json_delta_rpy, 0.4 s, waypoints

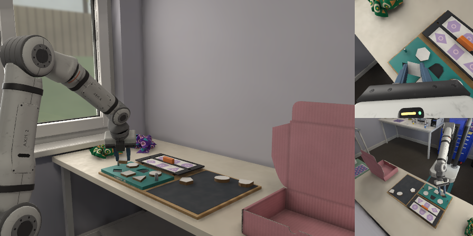R 553 161 75, 37 35 -86, 70 -72 1, 32. Camera -224 -756 417, 76 63 -16, 64 -77 -1

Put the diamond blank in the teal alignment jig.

{"arm": {"position": {"x": -11.6, "y": 18.3, "z": -20.0}, "rotation": {"roll": 0.2, "pitch": 0.3, "yaw": 1.7}, "grip": 0.24}}
